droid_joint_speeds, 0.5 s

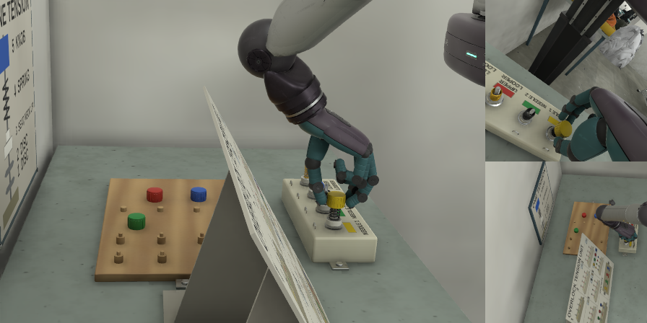R joints -60 75 -51 104 -120 -80 -30, 332 120 76, 0 0 -100, -100 -8 0, 25, tips 15 26 124, 24 67 125, 7 67 125, -10 41 66, -21 38 58. Torso joints 842. Base. Camera 511 1062 423, -4 -95 -30, -100 3 5

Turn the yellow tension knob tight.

[-0.05, 0.02, -0.02, 0.00, -0.02, 0.01, -0.06, 0.74, 0.000, 0.000, 0.000, 0.000, 0.000, 0.000, 0.000, 0.000, 0.000, 0.000, 0.000, 0.000, 0.000, 0.000, 0.000, 0.000, 0.000, 0.000, 0.000]
